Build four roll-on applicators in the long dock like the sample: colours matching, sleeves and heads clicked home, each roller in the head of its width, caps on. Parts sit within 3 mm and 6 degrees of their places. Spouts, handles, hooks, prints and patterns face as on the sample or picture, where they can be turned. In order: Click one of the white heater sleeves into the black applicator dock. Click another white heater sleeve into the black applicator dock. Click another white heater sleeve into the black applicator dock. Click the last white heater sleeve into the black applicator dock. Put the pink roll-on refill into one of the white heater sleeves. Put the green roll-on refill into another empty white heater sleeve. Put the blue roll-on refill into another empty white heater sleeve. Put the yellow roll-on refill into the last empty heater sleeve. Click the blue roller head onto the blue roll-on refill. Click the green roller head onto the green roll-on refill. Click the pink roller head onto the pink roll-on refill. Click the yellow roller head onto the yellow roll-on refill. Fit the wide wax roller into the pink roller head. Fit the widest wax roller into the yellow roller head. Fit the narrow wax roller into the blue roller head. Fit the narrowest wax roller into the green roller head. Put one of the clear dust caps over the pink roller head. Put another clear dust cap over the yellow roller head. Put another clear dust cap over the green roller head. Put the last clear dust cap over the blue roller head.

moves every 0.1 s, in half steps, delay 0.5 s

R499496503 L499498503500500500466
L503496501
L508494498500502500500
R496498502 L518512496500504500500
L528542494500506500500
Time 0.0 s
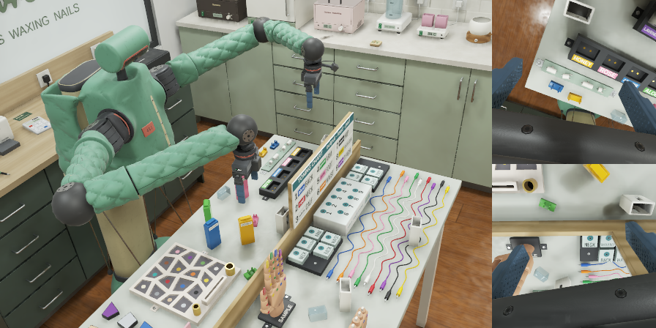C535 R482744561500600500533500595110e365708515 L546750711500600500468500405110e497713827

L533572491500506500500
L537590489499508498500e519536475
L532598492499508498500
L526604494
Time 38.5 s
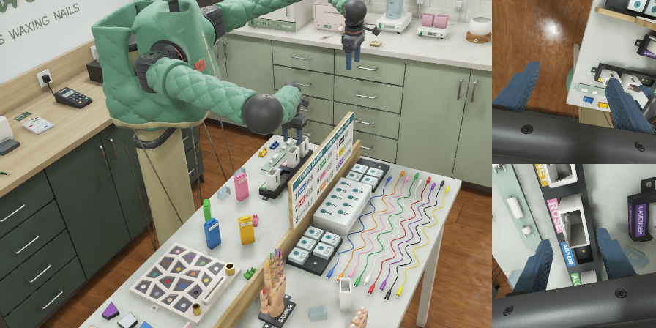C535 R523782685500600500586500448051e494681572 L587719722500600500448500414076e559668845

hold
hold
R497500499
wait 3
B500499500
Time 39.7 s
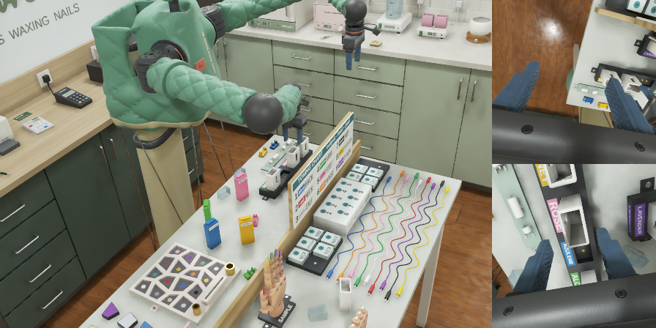C535 R523782685500600500586500448051e494681572 L587719721500600500448500414076e559668845

B493471501
B492466500
B492462500
B491458500
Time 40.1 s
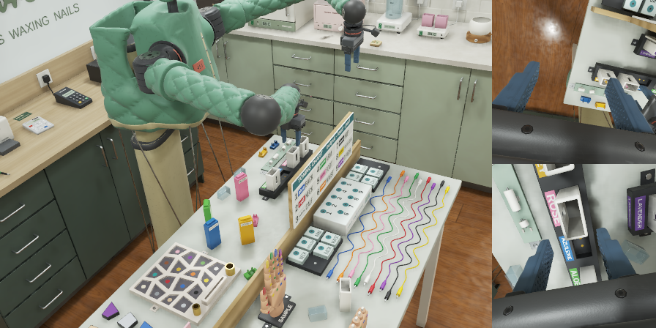C535 R520782681500600499586500448051e492681568 L585719718500600500448500414076e557668841

B490453500
B489449500
B488446501
B487443501
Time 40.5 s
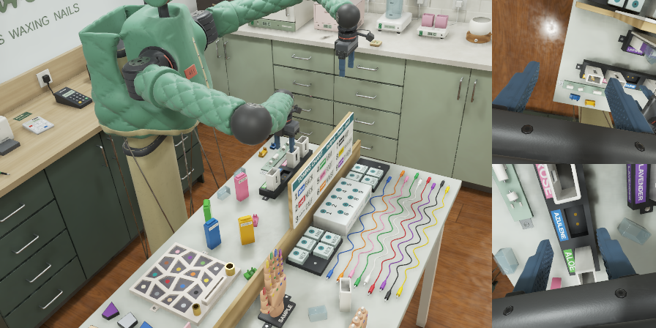C535 R513781670500600500586500448051e485681558 L577719706500600500448500414076e550668831

B487440500
B486438500
B486437500
B486435501
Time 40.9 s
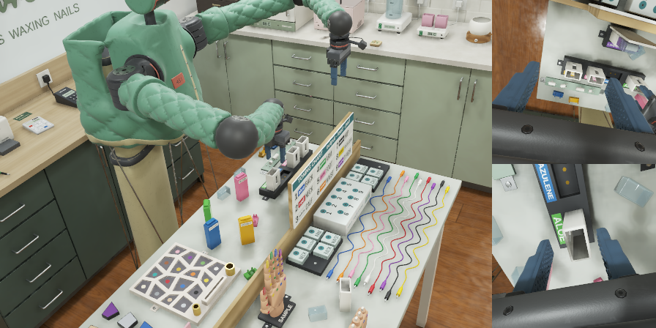C535 R503782652500600500586500448051e475681541 L567719689500600500449500414076e540668814

B485433501
B484431500
B485432500
B485430500
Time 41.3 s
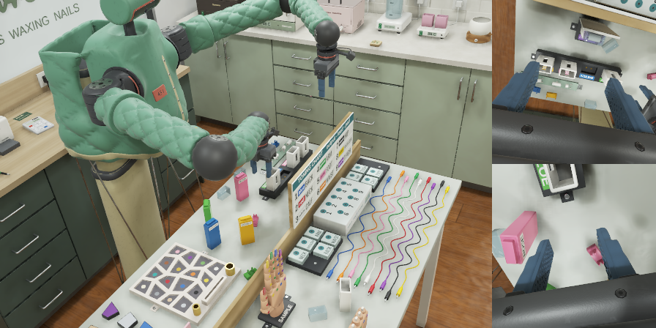C535 R489782630500600500586500449051e462681519 L553719666500600500449500414076e526668792

B485432501
B485432500
B485431501
B485433501
